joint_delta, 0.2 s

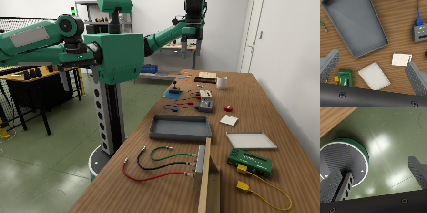R joints 155 83 -132 125 -72 104 -139, 392 -423 299, 0 0 -100, 0 -100 0, 110. L joints 116 16 -95 78 114 -98 63, 606 22 381, 0 0 -100, 0 100 0, 110. Torso joints 599. Base. Camera 1072 -734 511, -60 69 -41, 75 66 0

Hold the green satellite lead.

R499500500499500499499500 L500499500498500500499500 B509454519
